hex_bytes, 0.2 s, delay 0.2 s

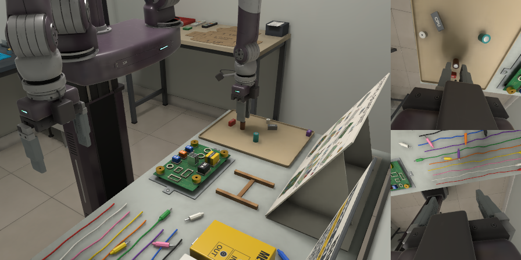R -264 362 560, 0 100 1, -57 1 -82, 94. L 152 550 1055, 0 100 -1, -57 0 -82, 24. Base. Camera 606, -1 50 87, 100 2 0

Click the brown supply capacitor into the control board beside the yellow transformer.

8008008008008008000008068088A4800800800B49800800800
